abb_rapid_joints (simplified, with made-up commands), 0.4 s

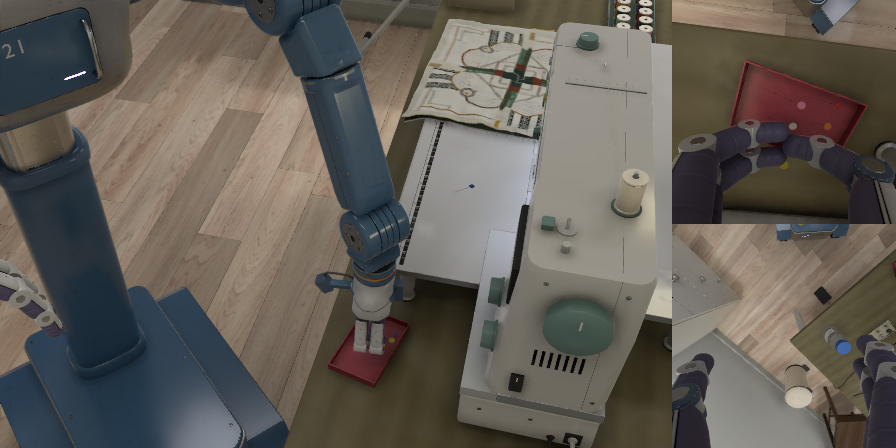R joints 136 0 45 0 -88 -90, 668 -225 485, 3 0 -100, 0 100 0, 126, tips 0 -75 146, 12 74 147, -12 74 147. L joints 109 6 82 -5 -25 -48, 572 268 39, 1 0 -100, -69 72 0, 0, tips 0 8 129, 12 -5 130, -12 -5 131. Torso joints 810. Camera 1175 -189 1006, -60 40 -69, 57 82 -2
T_ROB_R: MoveAbsJ [136.2,-0.1,44.9,-0.2,-88.4,-89.9], v10, fine, tool0;
T_ROB_R: g_MoveTo 126.1;
T_ROB_R: Set_thumb [0.0,-74.9,145.6];
T_ROB_R: Set_index [11.5,73.6,146.7];
T_ROB_R: Set_middle [-11.5,73.6,146.7];
T_ROB_L: MoveAbsJ [108.5,6.2,82.3,-4.8,-24.7,-47.7], v10, fine, tool0;
T_ROB_L: g_MoveTo 0.0;
T_ROB_L: Set_thumb [0.0,7.6,129.1];
T_ROB_L: Set_index [11.5,-4.8,130.3];
T_ROB_L: Set_middle [-11.5,-4.7,130.5];
Set_torso [809.7];

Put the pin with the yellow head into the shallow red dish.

T_ROB_R: MoveAbsJ [136.1,0.0,44.8,-0.2,-88.4,-89.9], v10, fine, tool0;
T_ROB_L: MoveAbsJ [106.3,5.4,81.9,-4.0,-23.5,-47.7], v50, fine, tool0;
T_ROB_L: Set_thumb [0.0,4.7,127.6];
T_ROB_L: Set_index [11.5,-2.7,128.6];
T_ROB_L: Set_middle [-11.5,-2.7,128.8];
